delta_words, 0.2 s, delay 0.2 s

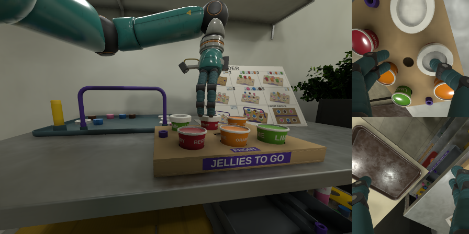R 371 -118 1, 0 100 0, -73 0 68, 126, tips 0 -75 146, 12 74 147, -12 74 147. L 83 37 320, -5 99 -16, 36 17 92, 65, tips 0 41 144, 12 -42 146, -12 -41 146. Base. Head 43 9. Camera 123, 0 16 99, 100 0 0

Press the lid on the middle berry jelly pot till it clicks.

R away 1 L left 1 up 13 tipnear 2 tipleft 1 open 4t500504503i500500500m500500500 B500500500
